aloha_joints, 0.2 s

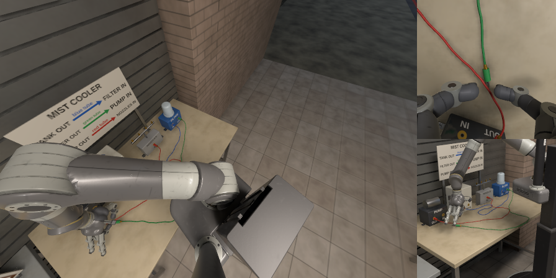R joints -56 49 2 102 -12 34 -78, 353 460 73, 0 0 -100, -63 78 0, 21, tips 0 -23 158, 30 124 157, 0 21 160, -30 123 158. Torso joints 882. Base. Camera -10 109 917, 39 -37 -85, -68 -73 0
[-0.970, 0.854, 0.041, 1.773, -0.214, 0.598, -1.357, 0.14, 0.000, -0.023, 0.158, 0.030, 0.124, 0.157, 0.000, 0.021, 0.160, -0.030, 0.123, 0.158, 0.882, 0.000, 0.000, 0.000]

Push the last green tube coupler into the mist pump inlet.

[-0.972, 0.918, 0.050, 1.782, -0.221, 0.515, -1.354, 0.14, 0.000, -0.023, 0.158, 0.030, 0.124, 0.157, 0.000, 0.021, 0.160, -0.030, 0.125, 0.157, 0.882, 0.000, 0.000, 0.000]
